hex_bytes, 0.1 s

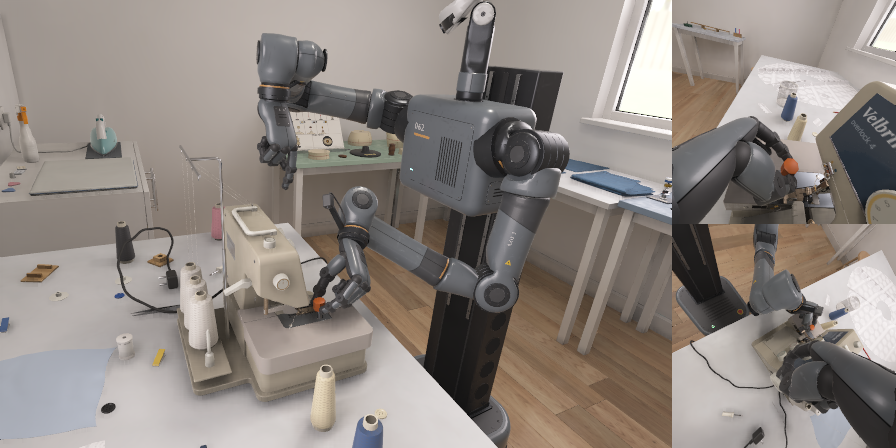R -132 244 908, -44 83 34, 54 55 -64, 0, tips 35 77 95, 30 110 121, 6 40 65, -13 38 60. L 3 448 689, -62 69 -38, -63 -15 76, 6, tips 17 -30 123, 25 -62 124, 6 -45 64, -14 -43 56. Base. Camera 1312, 2 38 92, 100 -6 0

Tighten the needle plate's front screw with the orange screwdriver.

800800800800800800FFF8008008008008008008008008008008008007FE7F380076C7E7887FFF800800800800800800800800800800800800800800800
